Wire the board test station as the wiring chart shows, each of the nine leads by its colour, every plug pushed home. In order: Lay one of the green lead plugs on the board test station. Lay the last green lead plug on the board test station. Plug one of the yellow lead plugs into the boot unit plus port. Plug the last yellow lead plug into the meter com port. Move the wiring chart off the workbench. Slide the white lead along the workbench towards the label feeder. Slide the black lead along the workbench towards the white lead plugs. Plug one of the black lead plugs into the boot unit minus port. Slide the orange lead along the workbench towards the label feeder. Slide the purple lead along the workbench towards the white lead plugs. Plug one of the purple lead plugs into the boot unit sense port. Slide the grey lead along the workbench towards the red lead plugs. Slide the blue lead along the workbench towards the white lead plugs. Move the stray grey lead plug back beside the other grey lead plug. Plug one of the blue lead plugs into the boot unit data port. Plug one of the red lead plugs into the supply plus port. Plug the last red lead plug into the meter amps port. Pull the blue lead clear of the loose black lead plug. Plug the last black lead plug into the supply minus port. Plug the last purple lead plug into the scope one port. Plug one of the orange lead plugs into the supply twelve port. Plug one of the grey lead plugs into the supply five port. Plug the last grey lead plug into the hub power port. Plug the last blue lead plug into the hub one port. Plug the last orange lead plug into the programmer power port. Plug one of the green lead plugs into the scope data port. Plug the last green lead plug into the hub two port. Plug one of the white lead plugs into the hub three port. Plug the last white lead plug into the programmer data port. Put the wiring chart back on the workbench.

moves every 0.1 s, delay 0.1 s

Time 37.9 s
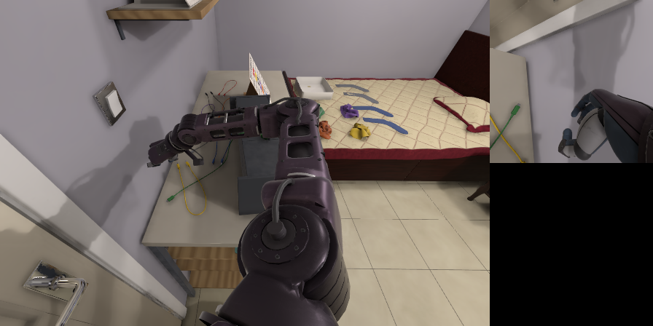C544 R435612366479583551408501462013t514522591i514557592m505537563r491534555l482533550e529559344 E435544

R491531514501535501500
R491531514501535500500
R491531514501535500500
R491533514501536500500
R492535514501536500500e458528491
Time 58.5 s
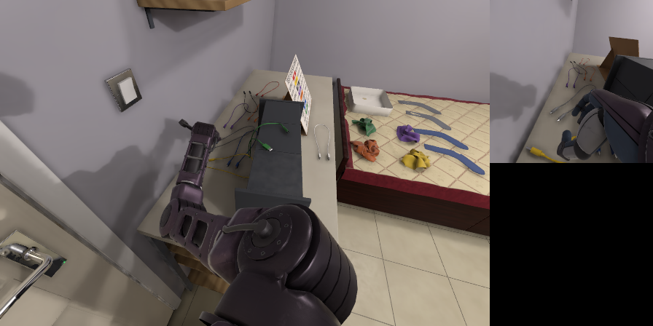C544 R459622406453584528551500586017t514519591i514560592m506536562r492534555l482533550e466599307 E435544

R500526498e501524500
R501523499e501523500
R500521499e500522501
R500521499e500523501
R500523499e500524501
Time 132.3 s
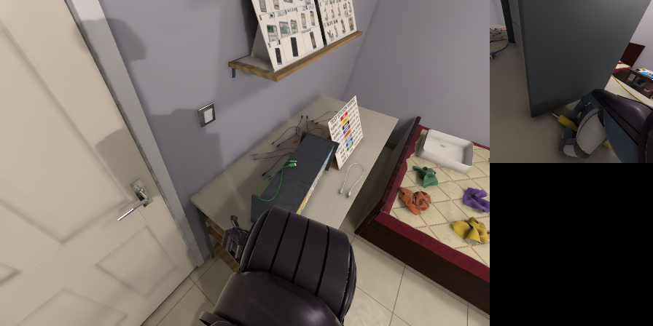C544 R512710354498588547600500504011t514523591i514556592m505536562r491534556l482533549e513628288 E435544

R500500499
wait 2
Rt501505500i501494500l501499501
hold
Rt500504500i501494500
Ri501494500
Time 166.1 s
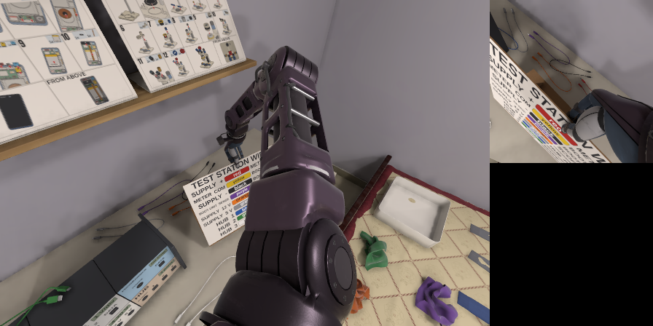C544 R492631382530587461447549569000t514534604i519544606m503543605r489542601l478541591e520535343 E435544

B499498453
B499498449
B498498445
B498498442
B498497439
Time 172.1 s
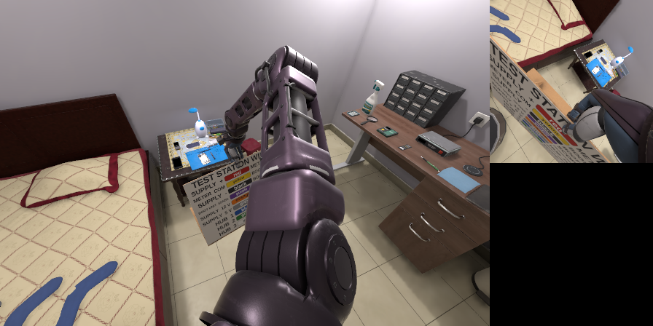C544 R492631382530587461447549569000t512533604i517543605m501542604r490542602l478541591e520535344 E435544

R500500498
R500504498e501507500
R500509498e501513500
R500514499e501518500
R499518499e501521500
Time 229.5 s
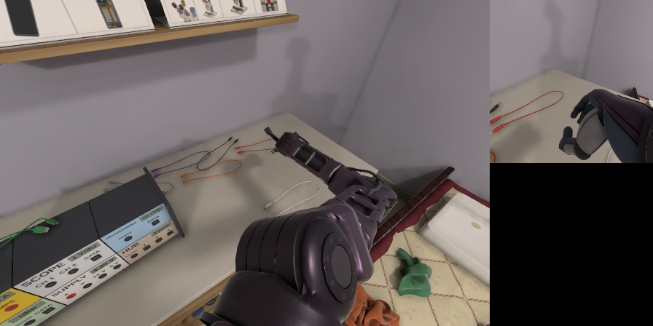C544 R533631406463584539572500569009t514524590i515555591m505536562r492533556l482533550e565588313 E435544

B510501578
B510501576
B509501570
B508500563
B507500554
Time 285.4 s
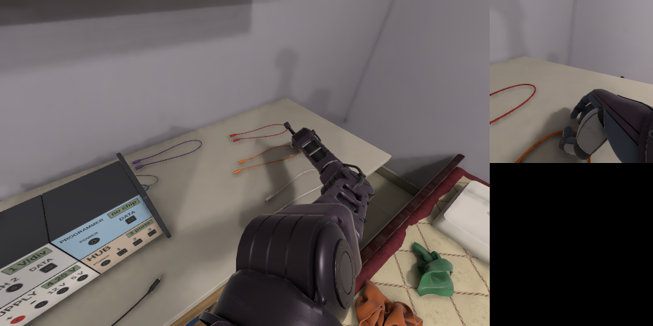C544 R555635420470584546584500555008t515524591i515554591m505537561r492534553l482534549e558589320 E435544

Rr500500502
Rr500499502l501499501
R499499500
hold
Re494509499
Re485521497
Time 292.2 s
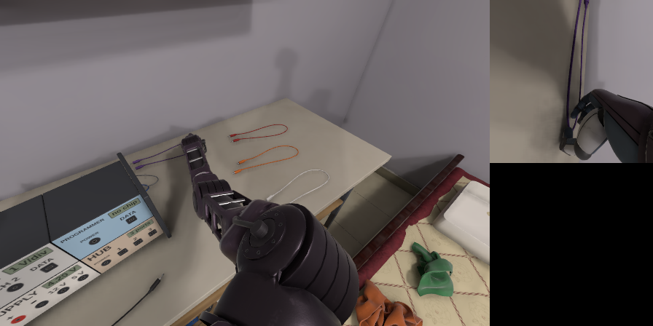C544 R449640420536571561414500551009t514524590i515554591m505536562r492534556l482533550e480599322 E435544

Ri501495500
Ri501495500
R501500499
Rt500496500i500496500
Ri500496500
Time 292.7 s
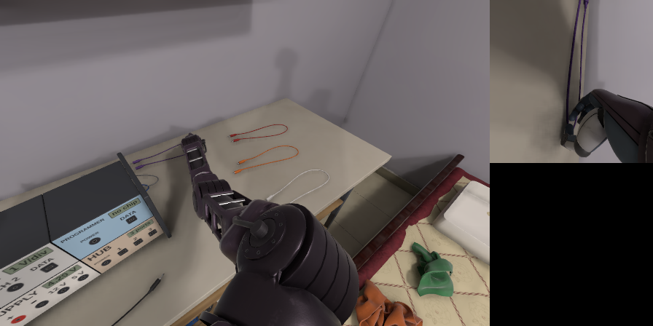C544 R449640420536571561414500551001t514529590i516548591m506537562r492534556l482533550e480599322 E435544

Ri500496500
Ri500496500
Rt500502500i500499500
Rt501504499i501498499m500500498r500500498l500500498
Rt501505499m500500497r500500497
Ri501497499
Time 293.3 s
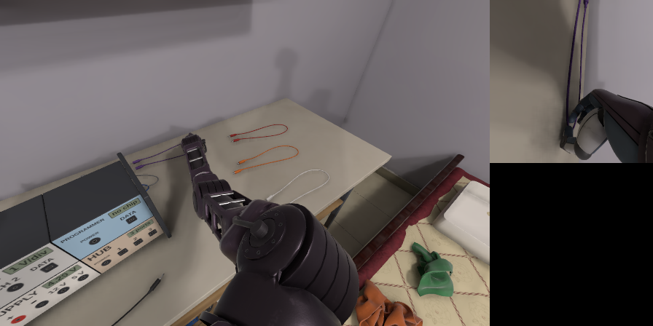C544 R449640420536571561414500551001t514527590i516544591m506537562r492534555l482533550e480599322 E435544

Rt500503499m500500497r500500498l500500498
Ri500498500m500500497r500500498
Ri500498500r500500498l501500498
Rt500502500m500500498l500501498
Ri500498500r500501498
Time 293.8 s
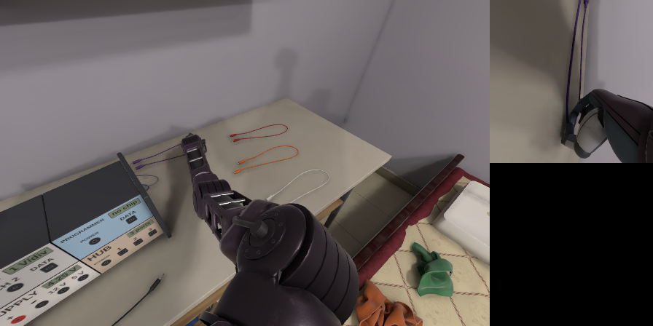C544 R449640420536571561414500551000t515530589i517542590m506537557r492533552l482533547e481599322 E435544

Rt500503499
Ri500497499
Rr499501499
Rt500503499
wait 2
R501500498
R504500494500498500500
R506500489500497500500t501504499
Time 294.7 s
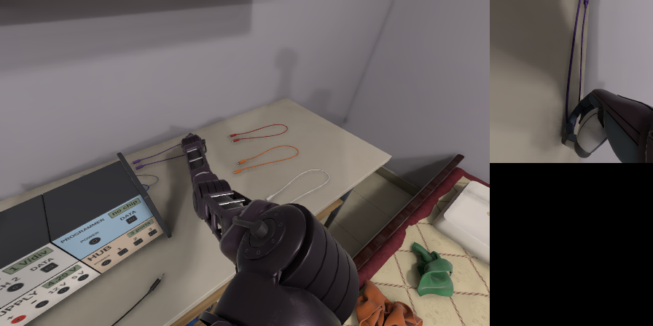C544 R449640419536571561414500551000t514531590i516541591m506537556r491535549l482534545e481600321 E435544

R509500484500496500500
R512500479500495500500
R517501472500493500500
R521501466500491499500i501496498
R523501462500490499500
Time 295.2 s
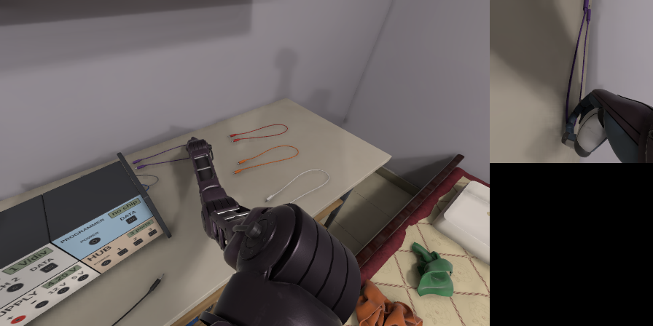C544 R454640412531571563410500544000t514531590i516542591m506537556r491535549l482534545e487610313 E435544

R523501461500490500500
R523501461500490500500
R522501462499490500500
R522501462499490500500t500504498
R523501462499490500500
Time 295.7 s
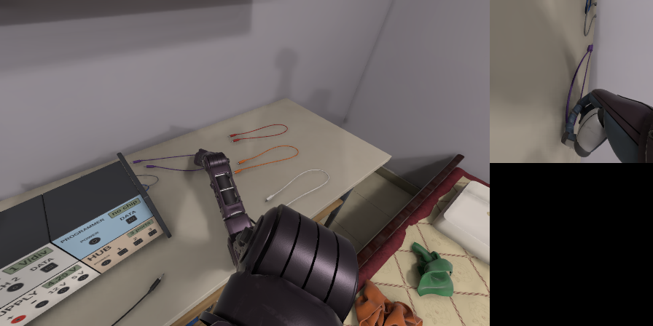C544 R465640392519571568404500527000t515531591i517541591m506537556r491535549l482534545e507624298 E435544

R523501462500490499500
R523501462500490499500
R522501462500490500500
R522501462499490500500
R522501462499490500500
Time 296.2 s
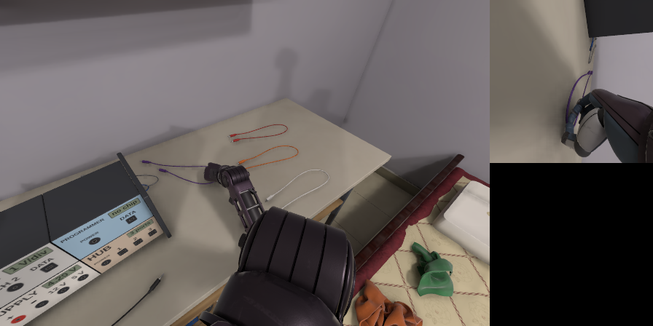C544 R476640374508570571401500511000t515531591i517541591m506537556r491535549l482534545e526627285 E435544

R522501463499490500500
R523501462500489500500
R520501465500490500500
R513501478
hold
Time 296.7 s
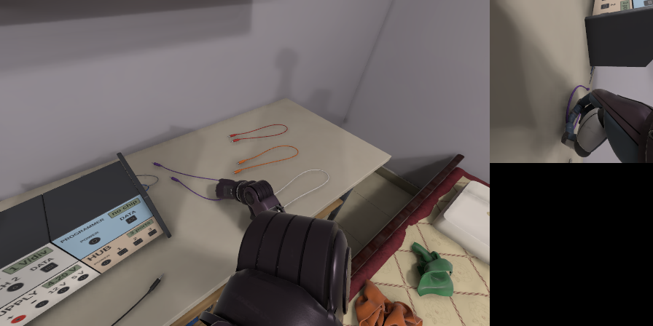C544 R485640358497570571400500496000t515531591i517541591m506537556r491535549l482534545e542624275 E435544

hold
R499501499
Rt500503498i500498498r500500501
R499500499t500499499i499504499m500500503r500499502l500500501
R499496499t500495500i499511501m500500505r500499504l500500503e507497505
R499491499t500493501i498513501m500500505e511495508
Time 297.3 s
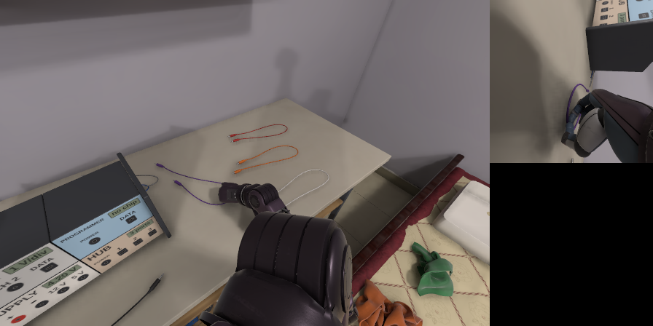C544 R487640356496571571400500494000t515531590i517542591m506537556r491535550l482534545e544623273 E435544

R499483499t500494501m500500504
R499474500r500500502l500500501
R499474500l500500501
Rr500500502
hold
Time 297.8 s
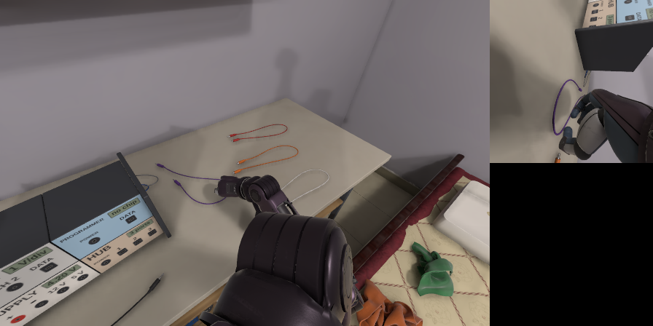C544 R487630356496571571400500494009t515524591i515555592m506536562r491534554l481534549e548621278 E435544

R499499500l501500501
hold
B500501499
R499500499l500499500 B503509493
B509522481
Rl500499500 B515536469
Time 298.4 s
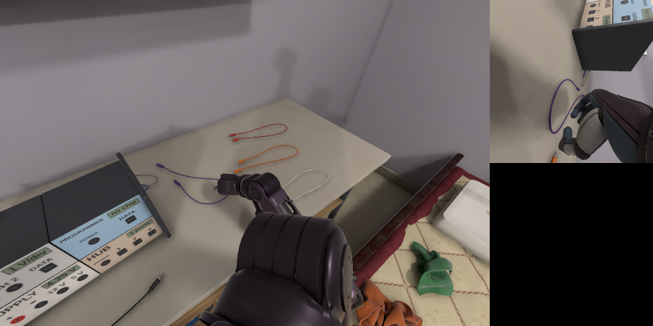C545 R486630355496571571400499494009t515524591i515555592m506536562r491534556l482533550e546621276 E435544

B519546460
B520548459
B518543463
B513533472
B507517485
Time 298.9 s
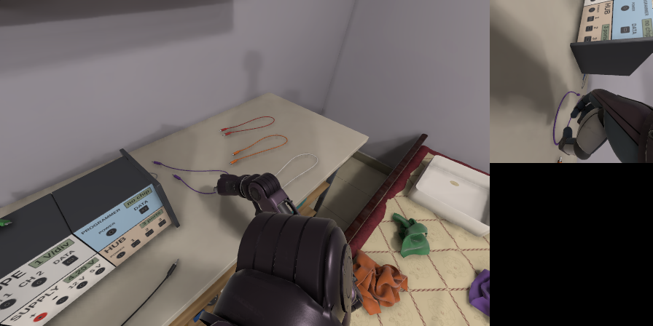C544 R487629356496570571400500494009t515524591i515555592m506536562r491534556l482533550e548621280 E435545

B503510491
B504518485
B507533473
R496497494501499499500 B510545463
B511551459
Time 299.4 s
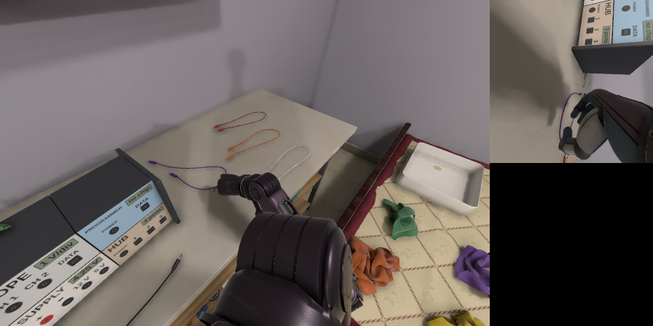C545 R486630355496571570400499494009t515524591i515555592m506536562r491534556l482533550e546621276 E435544

B511548461
B509538469
B505522481
hold
hold
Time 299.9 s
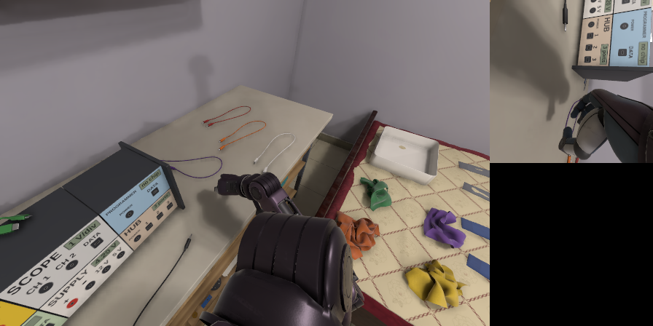C544 R487630357496570571400501493009t515524591i515555592m506536562r491534556l482533550e549621280 E435545

hold
hold
hold
hold
hold
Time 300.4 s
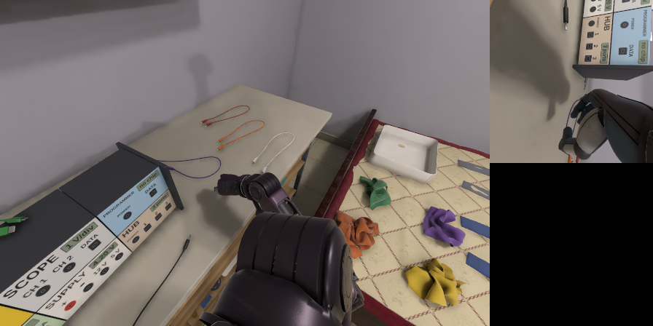C544 R487630356496570571400500493009t515524591i515555592m506536562r491534556l482533550e548621279 E435544

hold
R496478502495507505500t500499500i500501500
R493456504490514510500e494497529
R490442506487519515500e499489545
R488442507485521516500e503481555
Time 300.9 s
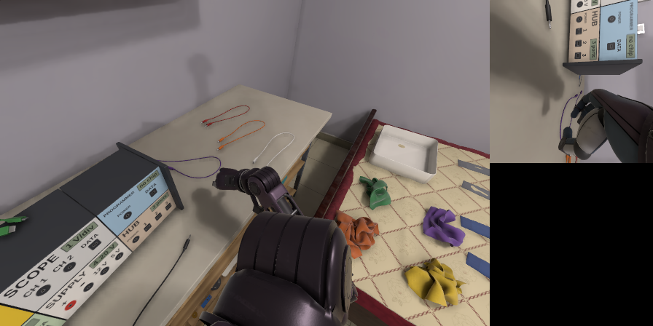C544 R486622357497574567400494502010t515523591i515556592m506536562r491534556l482533550e546621284 E435544

R481446511483523518500e497476562
R472452516483525519500e498464568
R462463522482526520500e496457567
R457475525482525519500e489456559
R454486526482525520500e478464547
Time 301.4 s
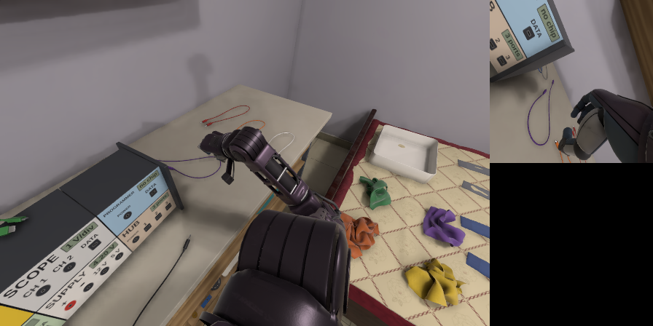C544 R473597364493590543418471549011t515523591i515556592m506536562r491534556l482533550e544602320 E435544

R452494526483525520500e471472538
R451501527482525520500e468476532
R452507528482525521500e466479526
R454515527482525521500e465487518
R456524524483525520500e463497510
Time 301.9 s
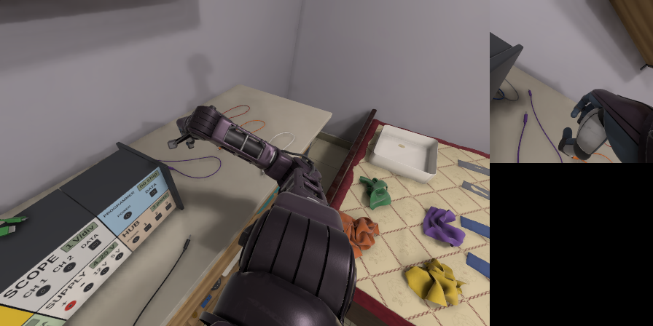C544 R452595376479595522453470583011t515523591i515556592m506536562r491534556l482533550e532591333 E435544

R463536519483525520500e468507502
R473547512484523519500e474521491
R483556507485522518500e480532481
R489559503486519516500e482534477
R493556500490515512500e488529478
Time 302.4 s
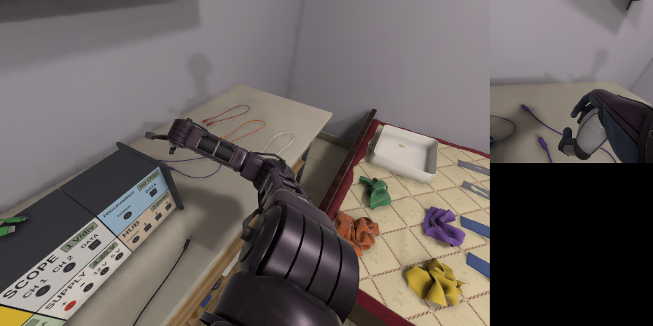C544 R435616385453588509502491600011t515523591i515556592m506536562r491534556l482533550e516599331 E435544

R496547498494509507500
R498530497497504503500
hold
hold
hold
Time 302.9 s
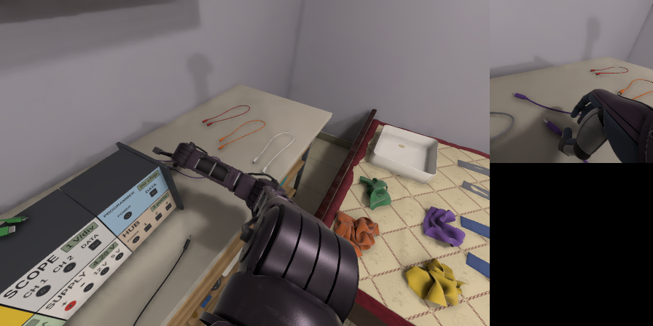C544 R434631385447584507514500599011t515523591i515556592m506536562r491534556l482533550e514605326 E435544

hold
hold
R500500498
hold
hold
R500499499
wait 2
R490505502
R481511504
R481515503
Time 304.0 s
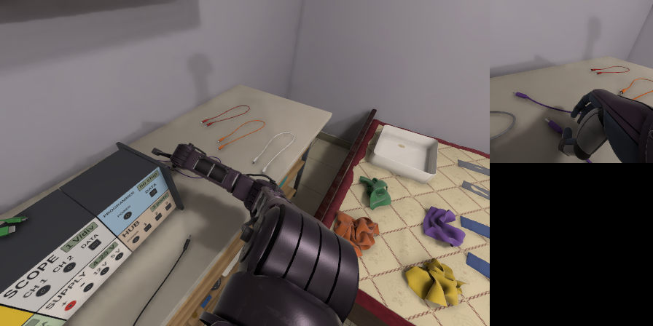C544 R431633385446584507514500599011t515523591i515556592m506536562r491534556l482533550e512605326 E435544

R488515501
R495514500
R499511499
R500506499
hold
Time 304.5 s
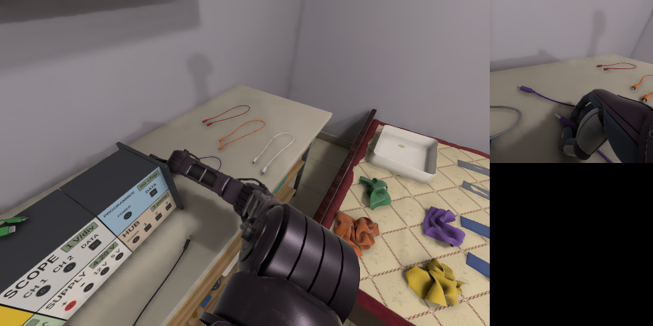C544 R427640386447584507514500599011t515523591i515556592m506536562r491534556l482533550e506607324 E435544

R500500499
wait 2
Rt500505500i500495500
hold
Ri501495500
Ri501495500
Ri501495500
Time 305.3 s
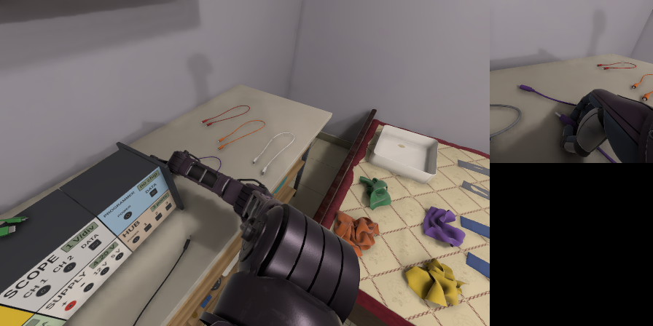C544 R427640386447584507514500599004t515527591i515551592m506536562r491534556l482533550e506607324 E435544

Rt500496500i500495500
Rt501504497i501494496m500500499r500500499
Rt501512493i502489492m500500497r500500497l501501498
Rt502519489i503486489
Rt502517491m500500497
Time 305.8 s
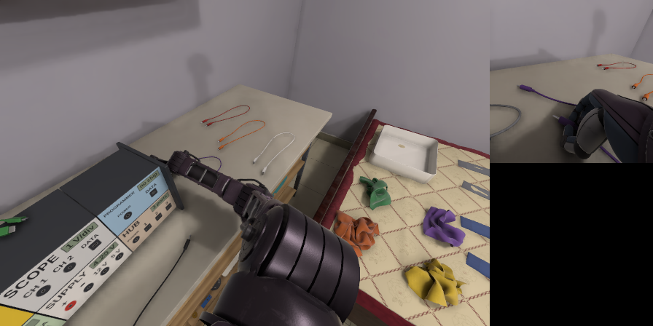C544 R427640386447584507514500599001t515528590i516546591m506536561r491534555l482533549e506607324 E435544

Rt503519490i502484489m500500497r500500498l500500498
Rr500500498
Rm500500497r500500498l500500498
Rr500500498l500501498
Rt503514492i502487491m500500497r500500498
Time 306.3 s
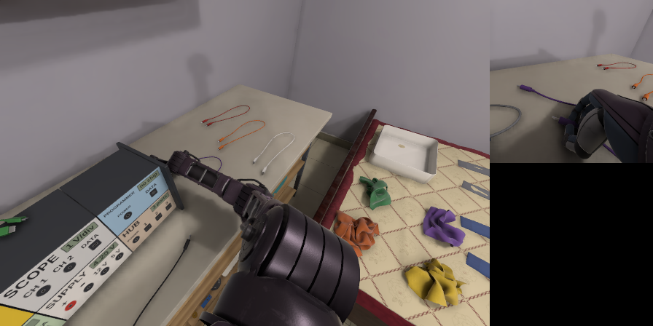C544 R427640386447584507514500599000t514529590i516547592m506537556r492534551l482533546e506607324 E435544

R501497498t503509496i502491495r500501498l500501498
R507483495497502501500t502508496i501492495m500500498r500501498
R517468489494503501500t502508496m500501498r500501498l500501498
R531469481490505501500t503509495i498491494
R542481473487506501500t503511494i501489493r500501499e543496503
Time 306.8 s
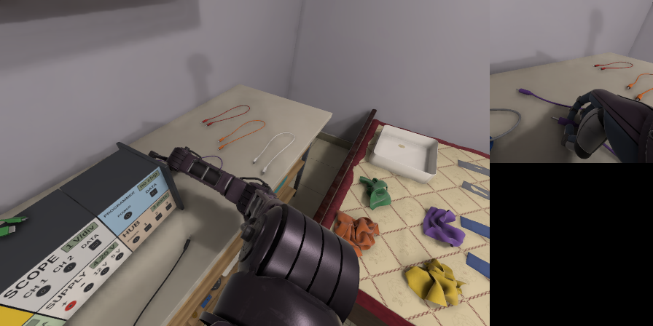C544 R432633384446584505517505598000t514529590i516547592m506537553r492535548l482535543e513606325 E435544

R549491469485507502500t503513493i502488492e554488505
R550495468484508503500t503515492i501486490r500501499e560476508
R551497468483508503500t503516491i502484489e561466509
R551499467482509503500t503518489i504483488e561461506
R550500467482509503500e557462499
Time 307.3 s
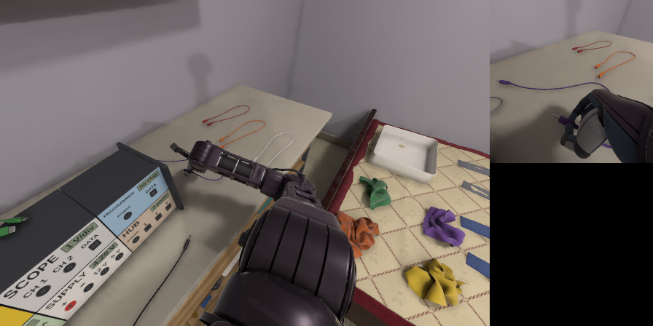C544 R453629370442581493527528592001t515529590i516547592m506538552r492536547l481535543e535599327 E435544

R550500466482509504500i504484488e554466490
R549500467482508505500e551474480
R549500467484508505500e547489468
R550499468485508505500e543501457
R547499470488507504500e537505453
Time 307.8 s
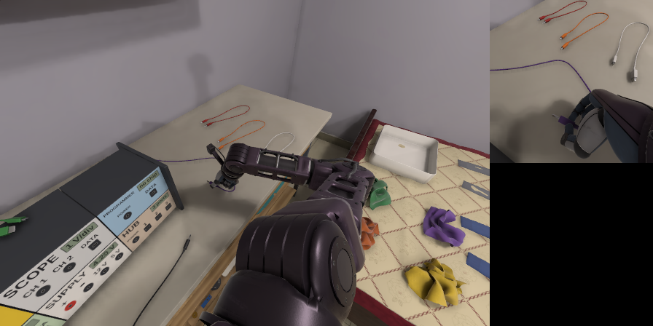C544 R479629353433571479537557574000t515529590i515546592m506538552r492536547l481535542e565586315 E435544

R531500480492504502500
R513500491
hold
Rt502514492i503487491
Rt502509496i502491495
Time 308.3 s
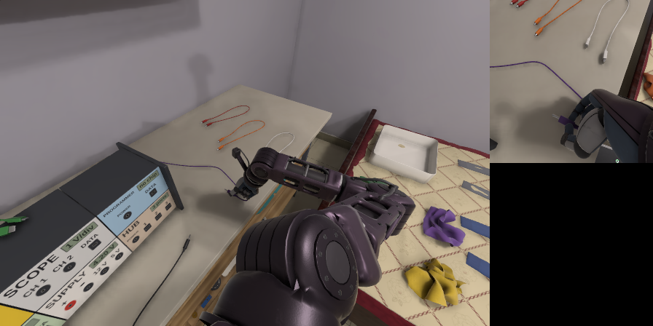C544 R490629346430567476538564566000t515529590i515546592m506538552r492536547l481535542e571587307 E435544

Rt502508496i502492495
hold
B501504500
B502511499
B504519499
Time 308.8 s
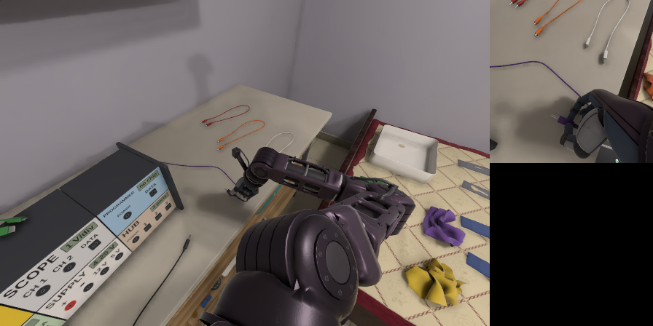C544 R489629346430567475538564566001t516529590i518547592m506538552r492536547l481535542e570587307 E435544

B506527498
B507534497
R498500499 B508541497
B510547497
B511554496
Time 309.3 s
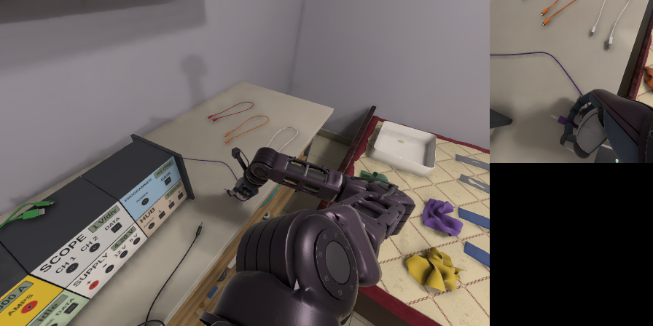C544 R489629346430567475538564566001t516529590i518547592m506538552r492536547l481535542e570587307 E435544

B512559495
B513562495
B514566495
B515570495
B515571495
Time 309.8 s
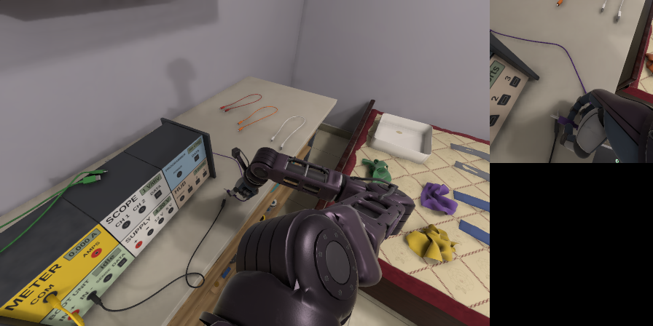C544 R489629346430567475538564566001t516529590i518547592m506538552r492536547l481535542e568587304 E435544

B515572495
B515571495
B515570495
B515569495
B514567495
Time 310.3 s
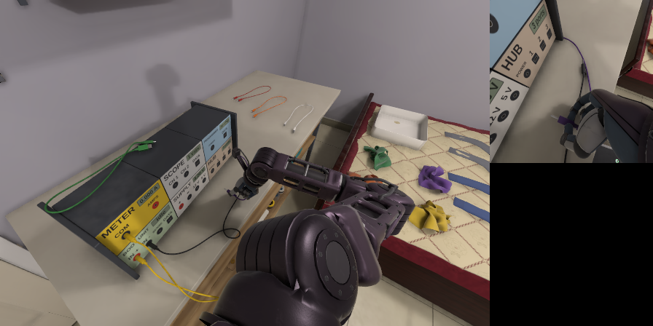C544 R490629346430567475538564566001t516529590i518547592m506538552r492536547l481535542e568587304 E435544

B513563495
B512558496
B511553496
Rt500509495i500490494 B510547497
B508540497
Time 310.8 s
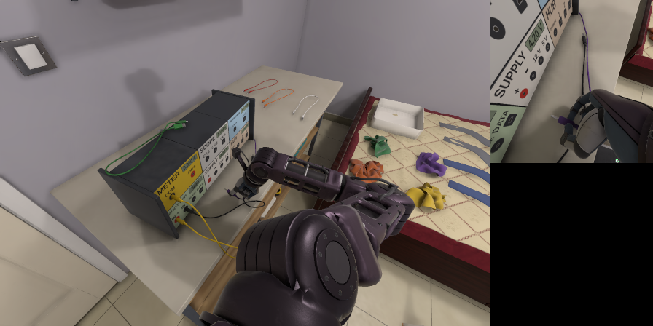C544 R490629347430567476539564566001t515529590i518547592m506538552r492536547l481535542e569587306 E435544

B507534497
B505527498
B504519499
B502510499
hold
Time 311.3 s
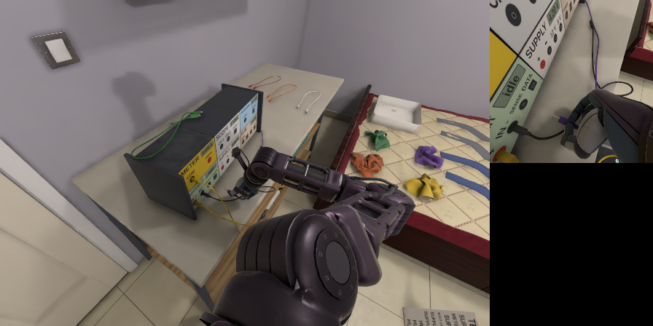C544 R490629347430567476539564566001t515529590i515546592m506538552r492536547l481535542e571587308 E435545

hold
hold
hold
hold
hold
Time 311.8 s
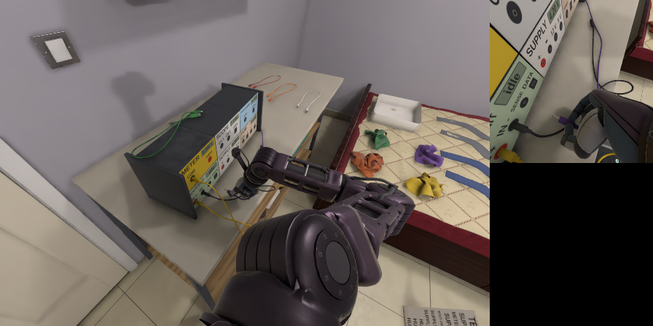C544 R489629346430567475538564566001t515529590i516546592m506538552r492536547l481535542e570587307 E435544

hold
R488502509
R477504517
R473505519
R476504514t501511494i502489493
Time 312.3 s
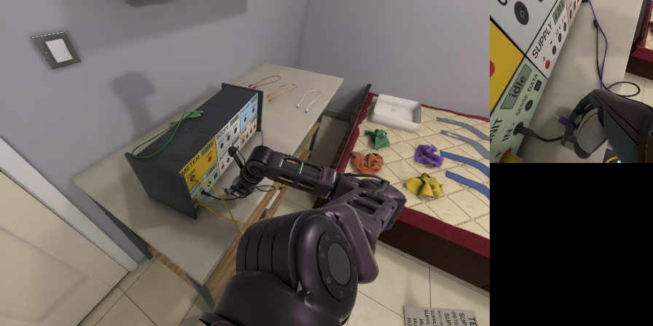C544 R485630349430567475538564566001t515529590i516546592m506538552r492536547l481535542e567587312 E435544

R486502507t502513493i503487492
Rt502515492i503485490
R499500499
hold
Rt501511495i502489494
